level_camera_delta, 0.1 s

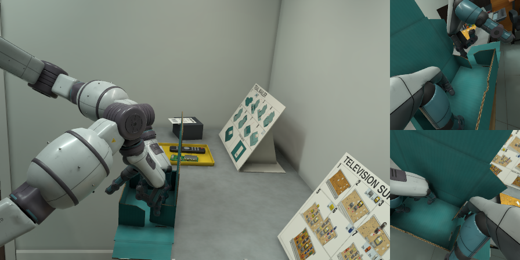R -120 540 988, -37 91 17, 92 38 -2, 85, tips 22 -14 152, 21 129 153, 8 54 93. L -80 596 1143, -1 100 -2, -76 1 65, 37, tips 22 -18 153, 21 -98 154, 9 -54 91. Base. Camera 1439, 3 31 95, 100 -8 0

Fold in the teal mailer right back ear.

R512502533493499501499t500500500i501500500m500500500 L497519503502500503501t500500500i501500500m500500500 B500500500
